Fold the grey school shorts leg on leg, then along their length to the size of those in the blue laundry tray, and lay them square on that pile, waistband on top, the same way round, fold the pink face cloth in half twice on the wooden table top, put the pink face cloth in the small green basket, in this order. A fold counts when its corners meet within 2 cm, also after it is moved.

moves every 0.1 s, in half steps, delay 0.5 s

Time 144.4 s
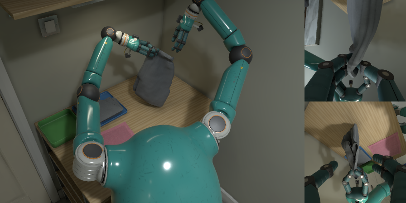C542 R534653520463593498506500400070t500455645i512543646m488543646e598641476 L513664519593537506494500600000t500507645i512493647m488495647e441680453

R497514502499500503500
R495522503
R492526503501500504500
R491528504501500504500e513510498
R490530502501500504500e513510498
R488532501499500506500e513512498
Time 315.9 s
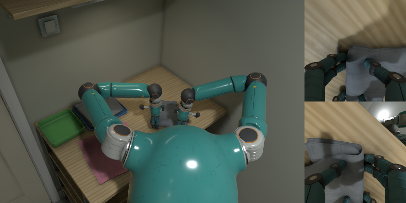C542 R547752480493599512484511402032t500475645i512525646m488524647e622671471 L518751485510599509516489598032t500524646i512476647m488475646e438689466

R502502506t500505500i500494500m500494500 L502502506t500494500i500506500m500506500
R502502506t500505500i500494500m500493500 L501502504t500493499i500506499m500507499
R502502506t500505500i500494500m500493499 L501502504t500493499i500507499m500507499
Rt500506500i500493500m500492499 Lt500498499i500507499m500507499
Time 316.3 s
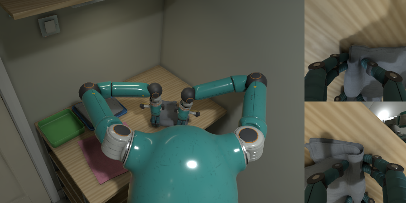C542 R547752481493599512484511402023t500480645i512521647m488519647e622671471 L519751486510599509516489598022t500519646i512481647m488479647e439689466

Rt500506499i500493499m500496498 L499502503m500507499
Rt500501499i500492499 Li500507499m500507499
Ri500491498 Li500507499m500507499
R502502503m500497499 L499502503i500507499m500507499
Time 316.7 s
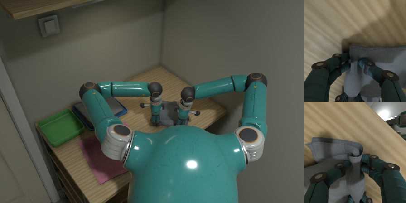C542 R547751482493599512484510402016t500484646i512517647m488517648e622671471 L519751487510599509516489598013t500514646i512484647m488484647e439689467

Ri500491498m500498499 Li500507499m500507499
R501502502t500507497i500493497m500495498 Lt500497499i500508499m500507499
Rt500516493i500487494m500488495 L499500503i500508499m500507499
Rt500524488i500481490m500482492 Lt500492497i500507497m500506497
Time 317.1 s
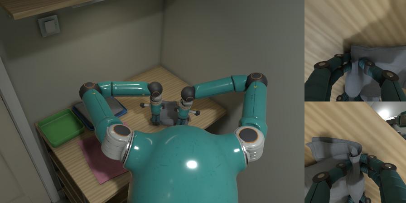C542 R547751482493599512484510402013t500485646i512513648m488516647e622671471 L519751487510599509516489598011t500516646i512488648m488488647e439689467

Rt500525488i500480490m500482493 Lt500482493i500513494m500513494
Rt500523488m500484493 Lt500473487i500519489m500519490
Lt500472486i500520489m500520490
hold
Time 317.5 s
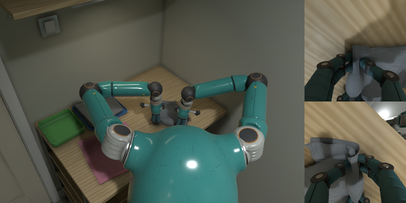C542 R547751482493599512484510402010t500484646i512510648m488514646e622671471 L519751488510599509516490598009t500517647i512491648m488491648e439689467

hold
R501498502 L498500501
R501494502 L498494501
R501486502 L499486503
R499480503 L501480504
R502474506 L500474507
R501468509 L501470509
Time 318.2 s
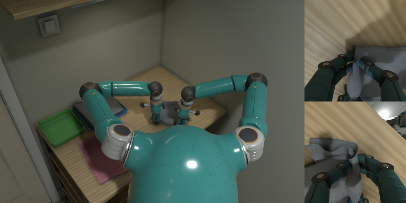C542 R547751483493599512484510402005t500487644i512509647m488511645e622671471 L519751488510599509516489598004t500514646i512493647m488493647e439689467

R501464509 L501466509
R502466510 L502464510
R502466513 L501464512
R501468512 L501468512
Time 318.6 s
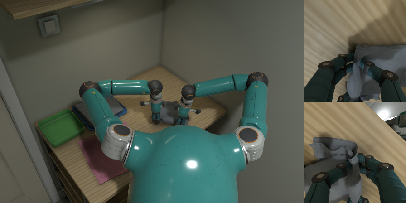C542 R547748483493599511484510402005t500488644i512509647m488510645e623669471 L519747488510599509516489598004t500514646i512493647m488493647e439686467

R502480506 L501480509
R501492502
L500500500
hold
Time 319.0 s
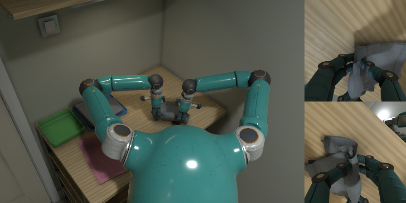C542 R548740485493599512484510402005t500488644i512509647m488510645e624665469 L519740490510599509516489598004t500514646i512493647m488493647e440683467

hold
R499494503503500501500 L499492503503500501500
R502484506504500499500 L502482506504500499500
R502476510506500498500 L501476509506500498500
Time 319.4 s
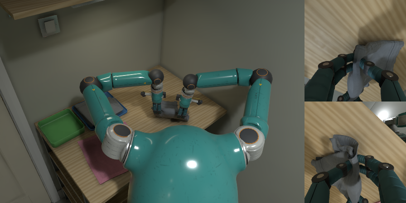C542 R548736487493599511484510402005t500488644i512509647m488510645e624664469 L519736492510599509516490598004t500514646i512494647m488493647e440681468

R502472510507500500500e501480494 L501474509506500498500
R502468510509500499500e502476492 L501468512509500499500
R504466512509500499500e502476492 L502464513509500499500
R502466513509500499500 L502464513509500499500
R503462515510500498500 L503462515512500499500
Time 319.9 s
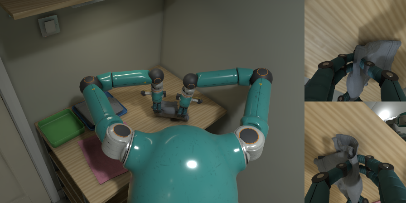C542 R548734488494599514484513402005t500488644i512509647m488510645e624662469 L520734493511599511516487598004t500514646i512494647m488493647e440680467

R503458515510500498500 L503460515512500499500
R503458515512500499500 L502458513510500498500
R502458513512500499500 L500458514510500498500
R502458513512500496500 L501458516512500499500e499474496
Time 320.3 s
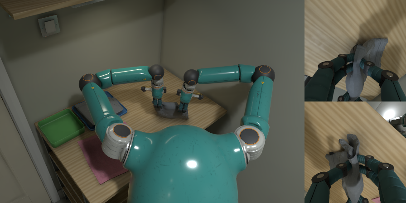C542 R548727490494598520485519403005t500488644i512509647m488510645e625658467 L520727495512598517516481597004t500514646i512494647m488493647e440676467

R503458515512500496500 L503458515512500499500
R502458513512500499500 L502456513510500498500
R504458512512502499500 L501458512510500498500
R502458513510502498500 L501458512510500498500
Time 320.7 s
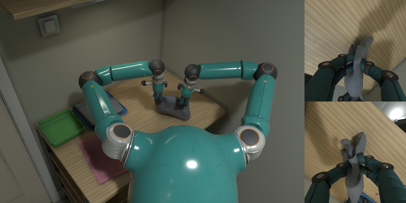C542 R549718494495596528485527405005t500488644i512509647m488510645e625653465 L520717499513596525516473595004t500514646i512494646m488493647e440672467

R501462512510500498500 L501462512510500498500
R501464509509498499500 L501464512510500498500
R501466509509500499500e500480490 L502466510509500499500
R501470509509500499500e498480490 L501468509509500499500
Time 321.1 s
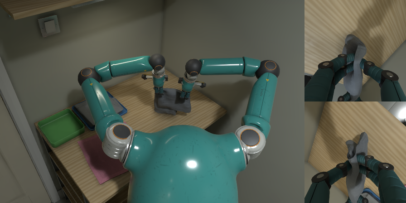C542 R549710497497593535485535407005t500487644i512509647m488510645e625650464 L521709502514594532515466593004t500514646i512494646m488493647e441668466

R500474507506500498500 L502474506507500500500
R502476506506500498500 L501478504507500500500
R502484503 L501484504
hold
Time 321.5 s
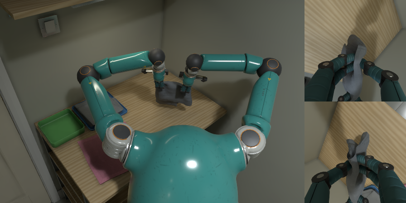C542 R550700499498590543486542411005t500487644i512508647m488510645e625645461 L521700505516590540515458589004t500514646i512494646m488493647e441664465

R500500500
L500500500
hold
hold
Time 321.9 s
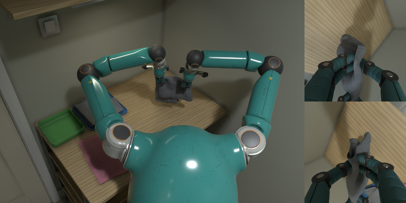C542 R550694501499588548486547413004t500487644i512508647m488510645e624643460 L522694506516588545515453587003t500514646i512494646m488493647e441662465

hold
hold
hold
hold
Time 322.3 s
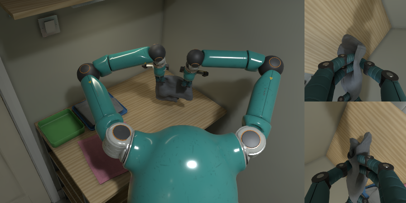C542 R550694501499588548486547413004t500487644i512508647m488510645e624643460 L522694506516588545515453587003t500514646i512494646m488493647e441662465

hold
hold
hold
hold
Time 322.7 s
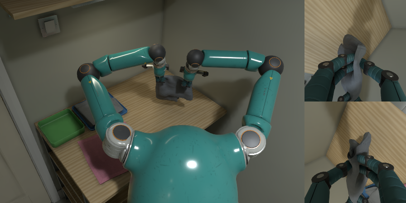C542 R550694501499588548486547413004t500487644i512508647m488510645e624643460 L522694506516588545515453587003t500514646i512494646m488493647e441662465

hold
hold
hold
hold
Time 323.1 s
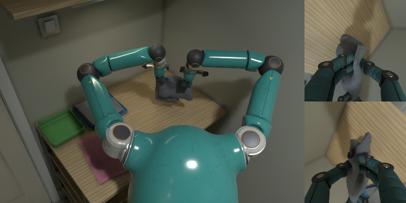C542 R550694501499588548486547413004t500487644i512508647m488510645e624643460 L522694506516588545515453587003t500514646i512494646m488493647e441662465

hold
hold
hold
hold
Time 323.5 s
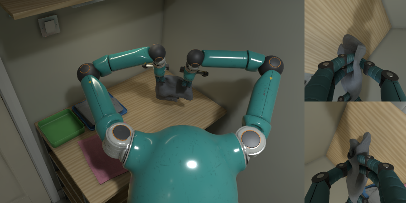C542 R550694501499588548486547413004t500487644i512508647m488510645e624643460 L522694506516588545515453587003t500514646i512494646m488493647e441662465

hold
hold
hold
hold
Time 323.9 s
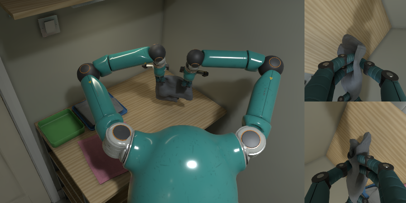C542 R550694501499588548486547413004t500487644i512508647m488510645e624643460 L522694506516588545515453587003t500514646i512494646m488493647e441662465

hold
hold
hold
hold
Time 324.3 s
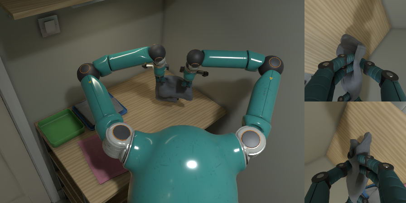C542 R550694501499588548486547413004t500487644i512508647m488510645e624643460 L522694506516588545515453587003t500514646i512494646m488493647e441662465

hold
hold
hold
hold
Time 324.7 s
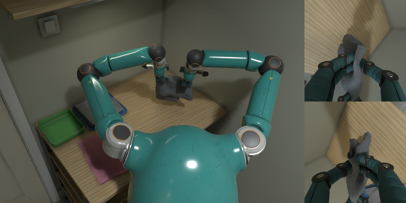C542 R550694501499588548486547413004t500487644i512508647m488510645e624643460 L522694506516588545515453587003t500514646i512494646m488493647e441662465

hold
hold
hold
hold
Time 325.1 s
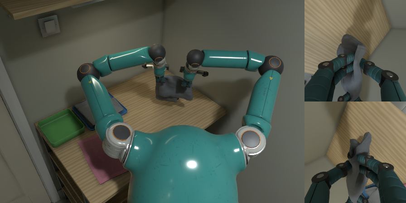C542 R550694501499588548486547413004t500487644i512508647m488510645e624643460 L522694506516588545515453587003t500514646i512494646m488493647e441662465

hold
hold
hold
hold
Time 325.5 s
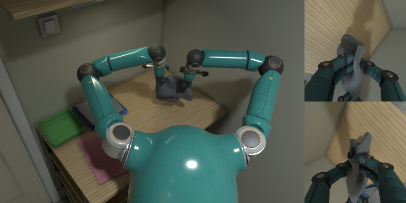C542 R550694501499588548486547413004t500487644i512508647m488510645e624643460 L522694506516588545515453587003t500514646i512494646m488493647e441662465

hold
hold
hold
hold
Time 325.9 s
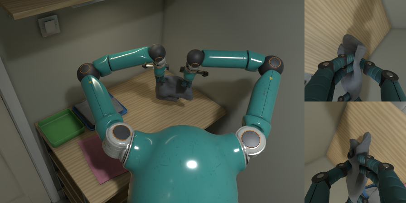C542 R550694501499588548486547413004t500487644i512508647m488510645e624643460 L522694506516588545515453587003t500514646i512494646m488493647e441662465

hold
hold
hold
hold
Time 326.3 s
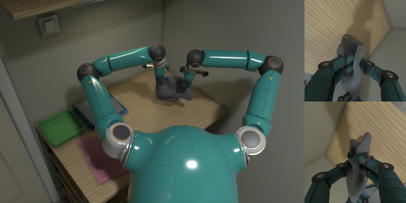C542 R550694501499588548486547413004t500487644i512508647m488510645e624643460 L522694506516588545515453587003t500514646i512494646m488493647e441662465

hold
hold
hold
B500500505
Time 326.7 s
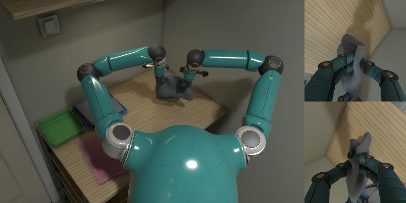C542 R550694501499588548486547413004t500487644i512508647m488510645e624643460 L522694506516588545515453587003t500514646i512494646m488493647e441662465

B501500515
B501499527
B502499538
B503499549
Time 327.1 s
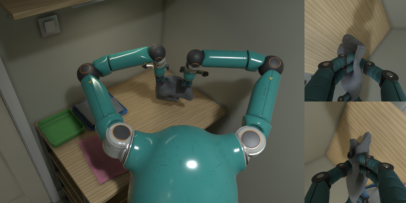C542 R550694501499588548486547413004t500487644i512508647m488510645e624643460 L522694506516588545515453587003t500514646i512494646m488493647e441662465

B503499558
B503498565
B503498571
B504498574
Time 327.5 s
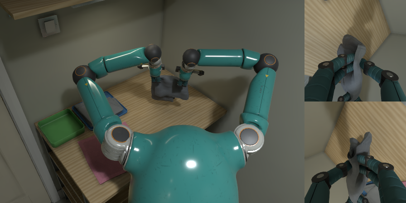C542 R541694502495588547493547412004t500487644i512508647m488510645e618643467 L512694505512588546508453588003t500514646i512494646m488493647e435662458

B504499575
B504499575
B503498572
B503498567
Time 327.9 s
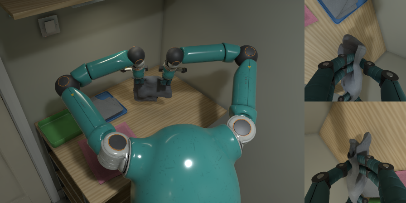C542 R520694503488588546508547412004t500488644i512508647m488510645e605643479 L491694501505588547493453588003t500514646i512494646m488493647e425662444

B503499561
L500500500500498500500 B503499553
B502499543
B501499533
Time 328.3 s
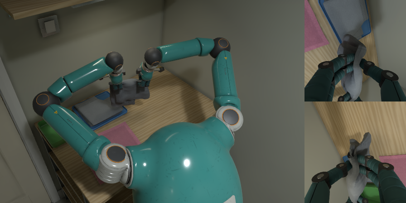C542 R491694497477588542528547416004t500488644i512508647m488510645e580643493 L464694489494588547473453584003t500514646i512494646m488493647e412662418

B501500521
B501500509
hold
hold
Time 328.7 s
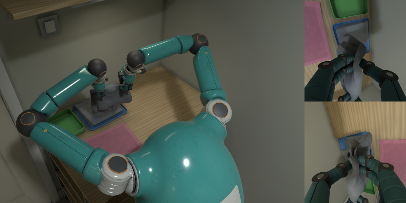C542 R469694487470588537543547423004t500488644i512508647m488510645e553643501 L444694474485588545457453577003t500514646i512494646m488493647e407662391

hold
hold
hold
hold
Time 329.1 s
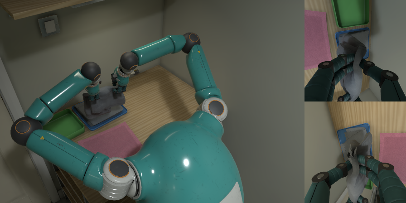C542 R465694485468588536546547425004t500488644i512509647m488510645e548643502 L440694470483588544454453575003t500514646i512494646m488493647e406662386

hold
hold
hold
hold
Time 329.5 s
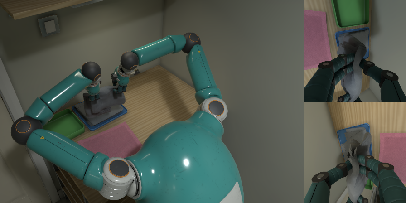C542 R465694485468588536546547425004t500488644i512509647m488510645e548643502 L440694470483588544454453575003t500514646i512494646m488493647e406662387

hold
hold
hold
hold
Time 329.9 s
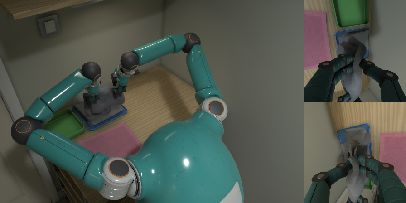C542 R465694485468588536546547425004t500488644i512509647m488510645e548643502 L440694470483588544454453575003t500514646i512494646m488493647e406662387

hold
hold
hold
hold
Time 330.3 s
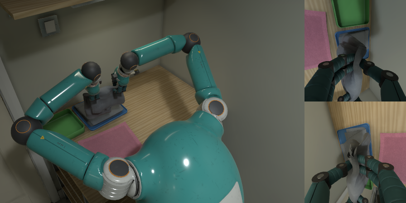C542 R465694485468588536546547425004t500488644i512509647m488510645e548643502 L440694470483588544454453575003t500514646i512494646m488493647e406662387

R496500505 L498500504
R492500510500498500500 L494500509500498500500
R490500514 L490500514
R489498520500498500500 L489498515500498500500
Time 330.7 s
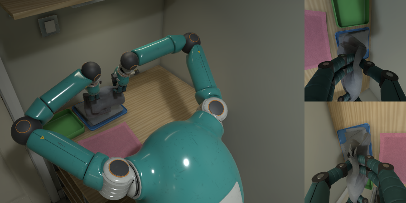C542 R465694485468588536546547425004t500488644i512509647m488510645e548643502 L440694470483588544454453575003t500514646i512494646m488493647e406662387

R486500522500496500500 L486498519500496500500
R484500523 L485500520
R482500527500496500500 L483500524501496502500
R480498531500496500500 L482500527501496502500
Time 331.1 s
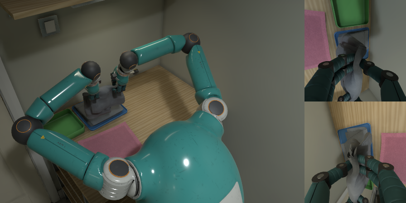C542 R464694487468588535547547425004t500488644i512509647m488510645e548643503 L439694472482588544453453575003t500514646i512494646m488493647e407662388

R480500534501496502500 L481500528500496500500
R480502534501494502500 L481500528500494500500
R478502535 L479502529502494499500
R476502536500496500500 L478504532500496500500
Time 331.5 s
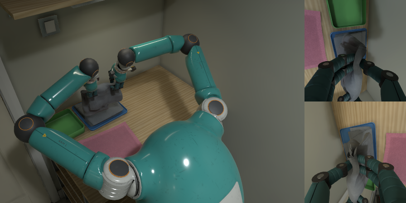C542 R460694492467588534549547426004t500488644i512508647m488510645e547645503 L436694477481588544452453574003t500514646i512494646m488493647e408663390

R475504537502494499500e490506500 L477506533500494500500
R476506539502494499500e490506500 L477504533501494502500
R475506537500494500500e488510501 L477506533501494502500
R476508539 L477508533
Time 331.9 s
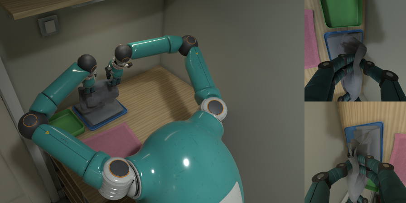C542 R456694499466588533551547428004t500488644i512508647m488510645e547647504 L432694483480588543449453572003t500514646i512494646m488493647e409663393

R476510539501496502500 L477510533500496500500
R476510536501494502500 L477510530500494500500
R478510535500494500500 L479510529503494501500
R478510535500496500500 L479510529503494501500
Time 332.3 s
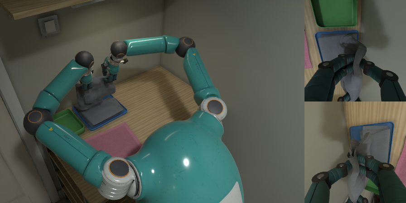C542 R450696508465588532554547430004t500488644i512509647m488510645e543650504 L427695491478588542446453570003t500514646i512494646m488493647e412664399

R478510532501496502500 L479510529500496500500
R480510531501496502500 L482510527500496500500
R483510529500496500500 L483510524500496500500
R484510526500496500500 L483510521501496502500
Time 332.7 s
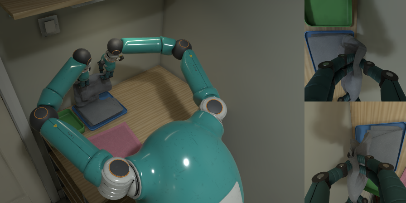C542 R444698516464588530557547432004t500488644i512508647m488510645e540653504 L422697498477588541444453568003t500514646i512494646m488493647e415665404

R486508522 L486510519501496502500
R488506518501498502500 L489508515500496500500
R490504517 L492504513
R492504513502498499500 L492504510
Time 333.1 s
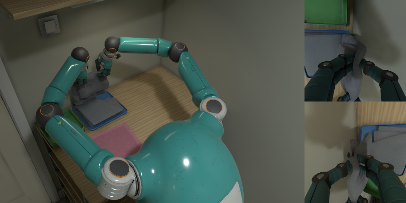C542 R440700523463588529559547434004t500488644i512508647m488510645e536657504 L418700504476588540442453566003t500514646i512494646m488493647e418667409

R497502507
hold
R501500502
hold
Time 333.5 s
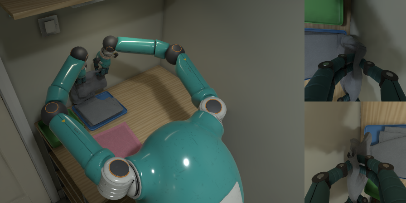C542 R436702527462588528560547435004t500488644i512508647m488510645e533659503 L415702508475588540440453565003t500514646i512494646m488493647e421668412

hold
hold
hold
hold
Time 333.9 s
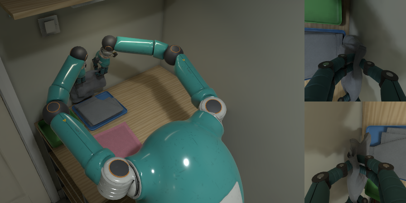C542 R436702528462588529560547436004t500488644i512508647m488510645e532659503 L415702509474588540440453565003t500514646i512494646m488493647e421668412

hold
hold
hold
hold
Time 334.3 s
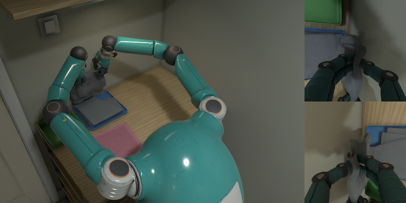C542 R436703528462588529560547436004t500488644i512508647m488510645e532660503 L415702509474588540440453565003t500514646i512494646m488493647e421668412

hold
hold
hold
hold
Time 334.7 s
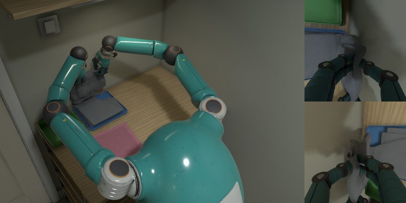C542 R436703528462588529560547436004t500488644i512508647m488510645e532660503 L415702509474588540440453565003t500514646i512494646m488493647e421668412

hold
hold
hold
hold
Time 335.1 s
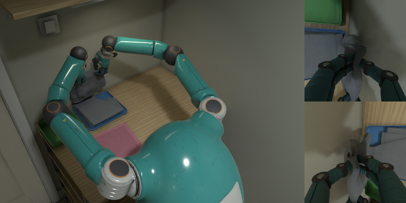C542 R436703528462588529560547436004t500488644i512508647m488510645e532660503 L415702509474588540440453565003t500514646i512494646m488493647e421668412

hold
hold
hold
hold
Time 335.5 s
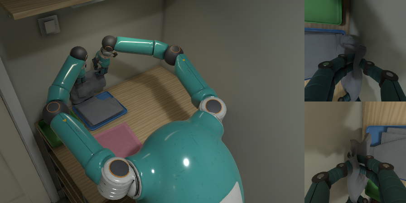C542 R436703528462588529560547436004t500488644i512508647m488510645e532660503 L415702509474588540440453565003t500514646i512494646m488493647e421668412

hold
hold
hold
hold
